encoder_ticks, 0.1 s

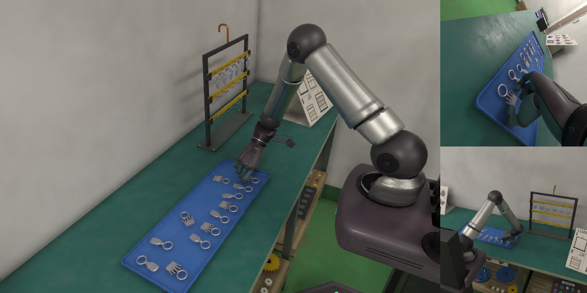R joints 21 55 -13 97 -117 -60 4, 489 -115 786, 29 2 -96, -5 100 1, 22, tips 16 21 107, 16 72 108, 7 44 74, -10 40 66, -21 39 59. Torso joints 675. Base. Camera 148 719 1496, 40 -74 -54, -89 -46 -1
2286,2673,1899,3157,713,1366,2088,22,16,21,107,16,72,108,7,44,74,-10,40,66,-21,39,59,675,0,0,2048

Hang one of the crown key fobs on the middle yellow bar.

2288,2684,1901,3154,718,1370,2081,21,16,21,107,16,72,108,7,44,74,-10,41,66,-21,39,59,675,0,0,2048
